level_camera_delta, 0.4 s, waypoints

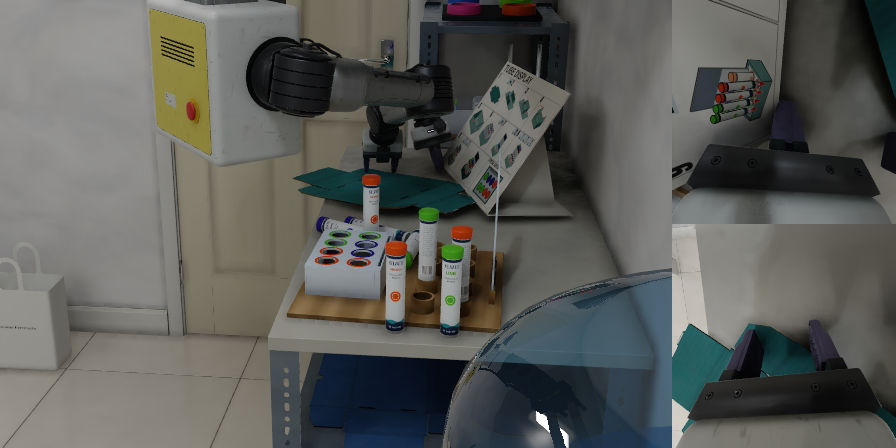R 108 646 2248, -4 84 53, 100 3 3, 58. L 256 650 2256, 27 93 -24, -96 26 -5, 0. Base. Camera 1528, 0 34 94, 100 0 0

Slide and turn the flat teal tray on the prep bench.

R497519496498500496502 L532499499504504494500 B500500499
